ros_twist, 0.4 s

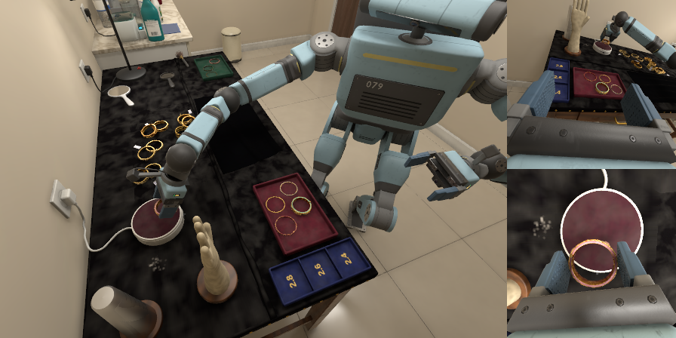R 792 -537 105, 39 -31 -86, -63 -78 0, 66. L 516 96 234, 57 -82 -7, -81 -58 10, 94. Camera 1059 -124 709, -61 -28 -74, -41 91 0

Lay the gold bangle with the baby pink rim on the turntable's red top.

right_twist: {linear: {x: 0.025, y: -0.067, z: -0.003}, angular: {x: 0.00, y: -0.02, z: -0.13}}
right_gripper: {position: 0.062}
left_twist: {linear: {x: 0.000, y: 0.000, z: 0.000}, angular: {x: 0.00, y: 0.00, z: 0.00}}
left_gripper: {position: 0.094}
